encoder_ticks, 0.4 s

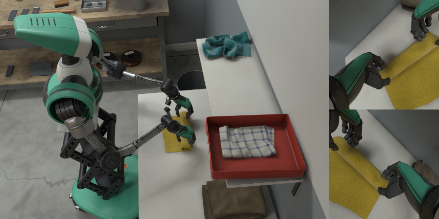R joints 19 19 -33 93 15 -68 25, 493 -100 843, -11 4 -99, 98 16 -10, 32, tips 15 23 124, 21 71 126, 4 70 125, -12 71 121, -27 73 109. L joints 24 17 -37 88 17 -67 26, 504 69 844, -11 -5 -99, -98 19 10, 33, tips 15 -23 124, 21 -71 125, 4 -71 125, -12 -71 121, -27 -73 109. Torso joints 366. Base. Camera 393 -1133 2241, 1 67 -74, 100 -7 -6
2269,2265,1675,3101,2224,1276,2338,32,15,23,124,21,71,126,4,70,125,-12,71,121,-27,73,109,2320,2237,1632,3049,2238,1288,2347,33,15,-23,124,21,-71,125,4,-71,125,-12,-71,121,-27,-73,109,366,0,0,2048

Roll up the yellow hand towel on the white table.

2341,2234,1682,3009,2290,1226,2294,33,15,23,125,21,71,125,4,70,125,-12,71,121,-28,73,109,2387,2203,1640,2955,2302,1242,2302,33,15,-23,124,21,-71,125,4,-71,125,-12,-71,122,-27,-73,109,366,0,0,2048
